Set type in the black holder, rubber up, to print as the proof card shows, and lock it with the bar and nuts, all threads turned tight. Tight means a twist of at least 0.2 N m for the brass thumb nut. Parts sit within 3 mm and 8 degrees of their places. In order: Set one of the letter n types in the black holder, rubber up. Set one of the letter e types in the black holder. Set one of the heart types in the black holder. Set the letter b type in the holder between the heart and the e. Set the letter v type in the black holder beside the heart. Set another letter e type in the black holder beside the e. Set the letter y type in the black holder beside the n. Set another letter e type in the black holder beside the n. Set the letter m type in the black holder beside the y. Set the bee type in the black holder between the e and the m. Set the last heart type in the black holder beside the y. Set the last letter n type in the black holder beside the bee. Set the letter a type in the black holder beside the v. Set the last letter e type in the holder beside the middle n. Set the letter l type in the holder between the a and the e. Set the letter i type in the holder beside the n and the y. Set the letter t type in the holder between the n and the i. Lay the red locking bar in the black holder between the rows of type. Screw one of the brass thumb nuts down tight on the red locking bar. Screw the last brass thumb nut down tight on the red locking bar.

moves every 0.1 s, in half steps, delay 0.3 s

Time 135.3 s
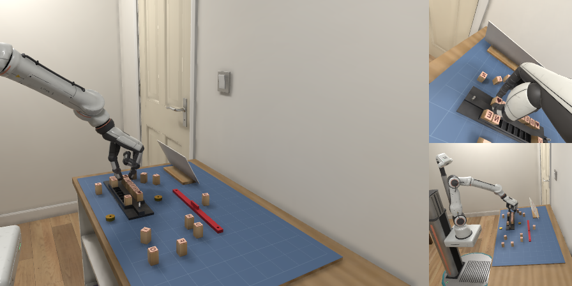C514 R419603529494600496587507549005t522547676i523583678m510564589r485561579l469559572e346494432

R499500498t500499500i500501500
Rt500498500i500501500
Ri500502499
Rt500498500i499502500
Rt500499500i500501500
R499486498t500493500i499507500m500500503r500499502l500499502
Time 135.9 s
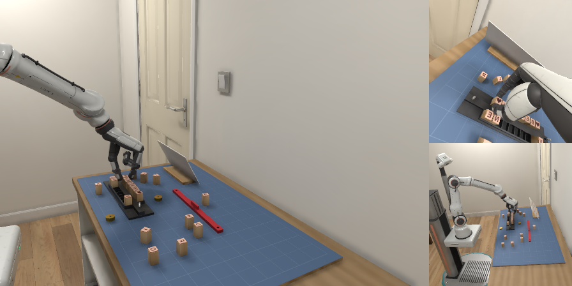C514 R419604529494600496587507549008t521545677i523585679m510564589r485561579l469559572e346494432

R500468500t500486500i499511500m500499507r500498506l501498505
R501460527501498498500t500489500m500496508r501498505l501496506
R502468562503496495500t500495500m499499509r501498509l501498507
R504484584505494495500t500501500i500502499m499501506r500500506l500499505
R503498590507492494500t500502500m499501506r499500505l500500504
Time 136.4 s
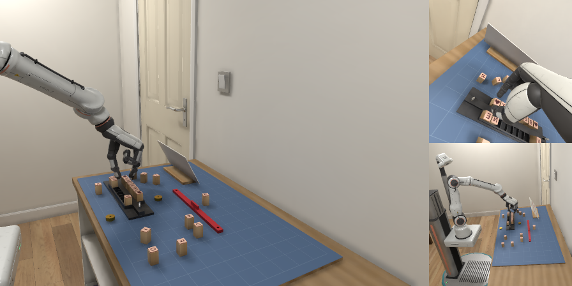C514 R419600529494600496587507549018t521539677i522592678m510563592r486560582l469558574e345494431

R504512569505494495500m500500503r499500503
R501522541503498497500m500500503r500500503l501500502
R500518516503500497500m500500503r500499502l501500502
Rr500499502l501500502
hold
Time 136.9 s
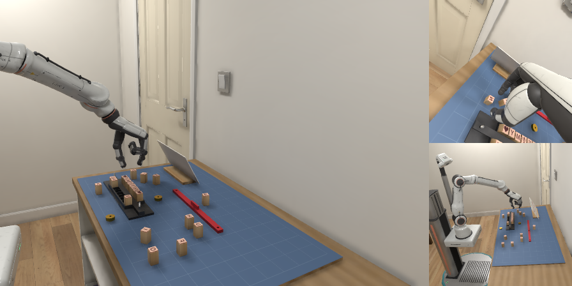C514 R420598550499600499584502554024t521534677i522598678m509562603r486558591l469556582e351496443

hold
R501512498t500501500i500501500
R501524498502498499500t500507500i500495500
R499530498t500512500i500490500
R499526498t500511500i500489500
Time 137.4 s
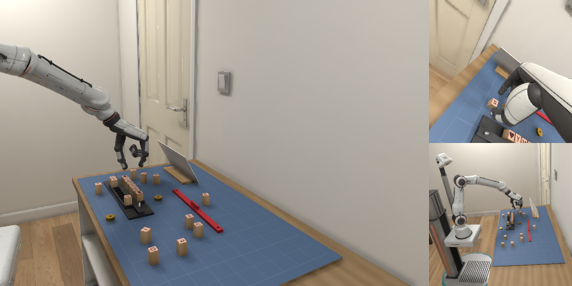C514 R421600552500600500584500554024t521534677i522598678m509561605r486557594l470556584e352497445

R499514498t500511500i500489500
Rt500499500i500498500
Rt500503499i500496499m500500499r500500499l501500499
Rt501507497i501492497m500500496r500500496l501500496
Rt501513497i502488497
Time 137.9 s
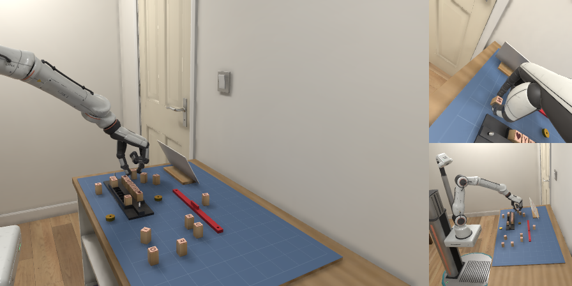C514 R421607552500600500584500555007t521547677i522588678m509561605r486557594l470556584e353498447

Rt501512497m500500495r500500496l501501496
R499496498m500500495r500500496l501501496
R499480498r500501496
R500462494500504500500m500500496r500501496l500501497
R499446473500524500500m500500496r500501496l500501497
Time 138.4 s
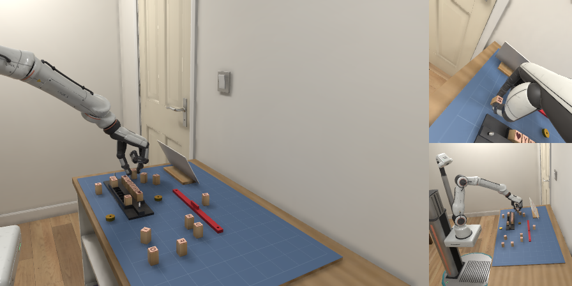C514 R421607552500600501584500555004t522549676i523585678m509562601r486557590l470556580e353497447

R499440451500546500500
R500452430500568500500m500500496r500501496l500501497
R500474415498584501500m500500496l500501497
R499490411496592501500
R501496409496594501500m500501497r499502498l500501499
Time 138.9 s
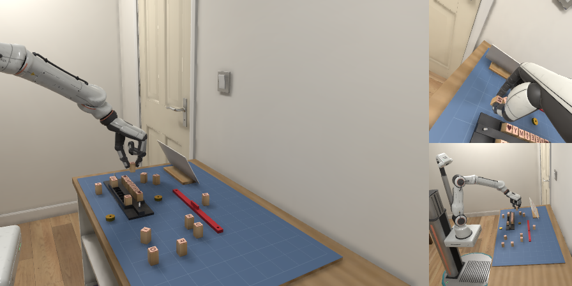C514 R421596547500600501592499539004t522549676i523585678m509562595r486558584l470558575e349496441

R500498407494592502500
R501500409494590502500
R501502417494584502500
R499502428494570502500
R499506449494550502500
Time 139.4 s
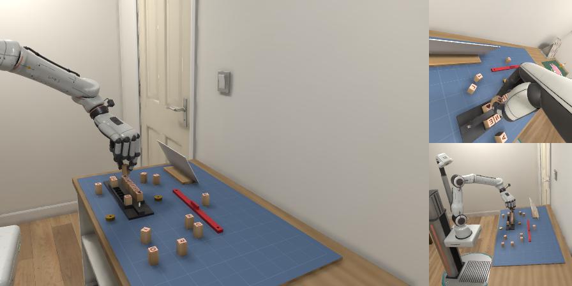C514 R420593523500600502591501458004t522549676i523585678m509563590r486560580l469559572e349496441

R500512467497532503500
R502510483497516503500
hold
hold
hold
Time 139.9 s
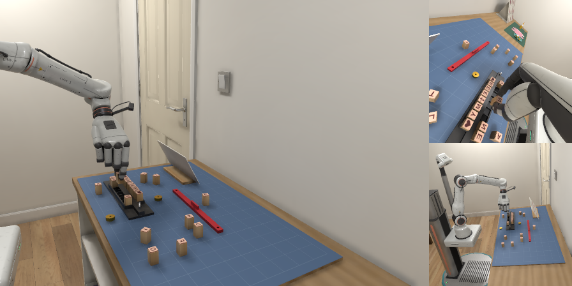C514 R420594507500600501553501415004t522549676i523585678m509563590r486560580l469560572e352497445

R499510496498502499500
R499524496497504497500
R497532497
R498530499
R499524498
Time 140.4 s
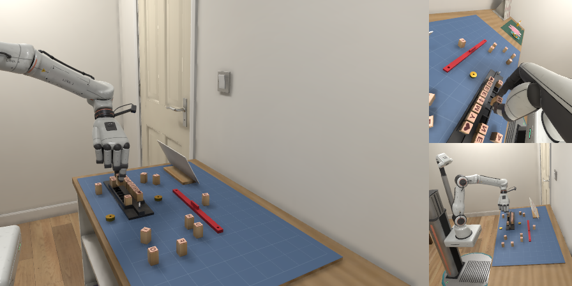C514 R420595506499600499550499414004t522549676i523585678m509563590r486560580l469560572e353498447

R501518498
R501514498
R499512498
hold
hold
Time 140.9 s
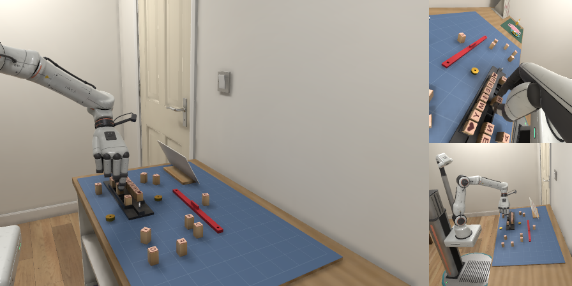C514 R420603506500600498549498413004t522549676i523585678m509563590r486560580l469560572e355499450

R499498498
hold
Rt501508498i501492498m500501499r500501499
Rt500503499i500497499m500500499
R499500498t500499500i500501500m500499500r500499500
Rt500499500i500501500m500499501r500499500
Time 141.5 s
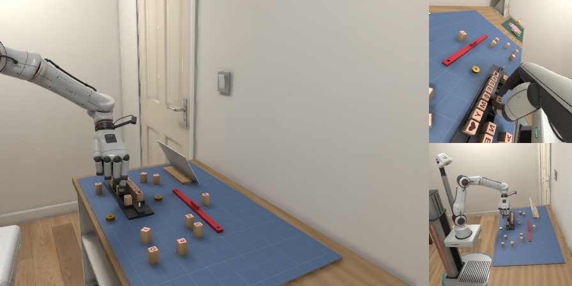C514 R420605506500600498549498413004t522549676i523585678m509563590r486560580l469560572e355499450

Rt500498500i500502500
Rt500498500i500502500
Rt500497500i499503500
R499496496m500500502r500500502l500499502
R499480496t500492500i499507500m500500505r500499502l500500504
R494464500t500491500i499508500m500499506r500498508l500498505
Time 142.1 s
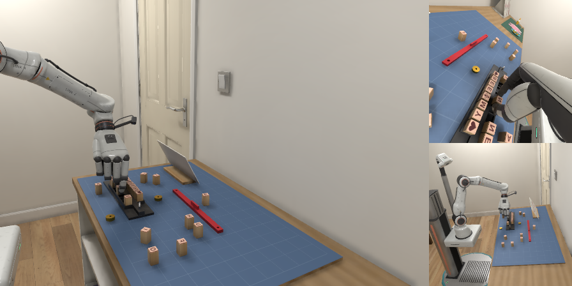C514 R420605506500600498549498413008t521546676i523587678m509563590r486559580l469560572e355499450

R466458511502500499500m499499511l501497508
R435464521i500504500
R418482526502498499500m500500507r500500503l501500504
R418500528r500500503l501500502
R439514520m500500503r500500503l501500502
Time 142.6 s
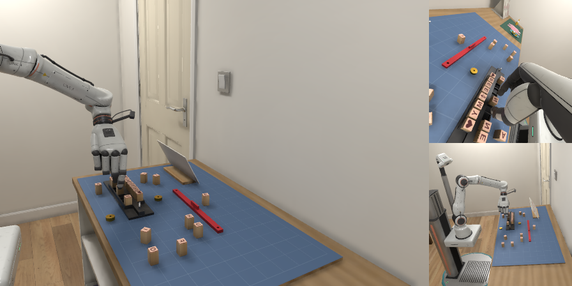C514 R417599507500600499550499413022t521536676i521597678m509562597r486557587l469557578e353498448

R467522509501500504500r500500503
R486516502r500500503l500499502
hold
hold
R501500498l501500500
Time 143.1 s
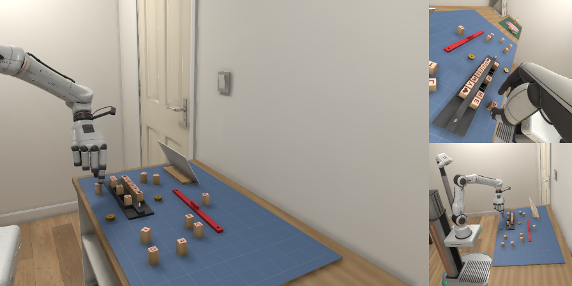C514 R399599514501600500550499414023t521535676i522599678m509561605r486557591l470556583e349497448

R501502498t500502500i499497500
R499512498t500508500i499492500
R499520498t500511500i500488500
R499526498t500511500i501487500
R501524498t500510500
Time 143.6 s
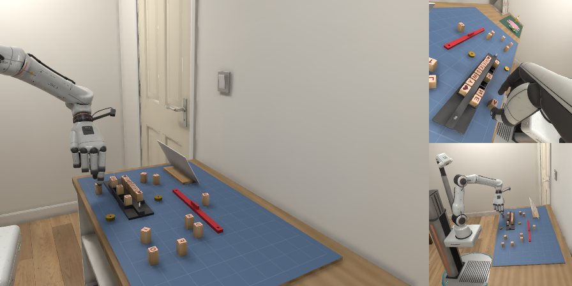C514 R399600514500600500550500414023t521535676i522598678m509561605r486557593l470555585e349498449

R501514498t500502500i501494500
R499502498i500496499
Rt501504498i501492497m500500497r500500498l500500498
Rt502511497i502489496m500499495r500500496l501500496
Rt502513496i502489496r500500496
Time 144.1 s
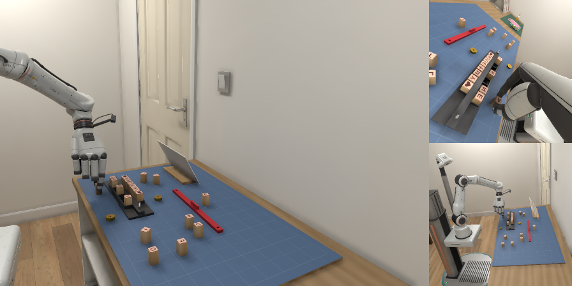C514 R399606514500600500550500414005t521547677i522586679m509561605r486557593l470555585e349498451

Ri502489497m500500495r500500496l501501496
R499496498m500500495r500500496l501501496
R501482498500502500500r500501496
R503464497500506500500m500500496r500501496l500501497
R515446488502522499500m500500496r500501496l500501497
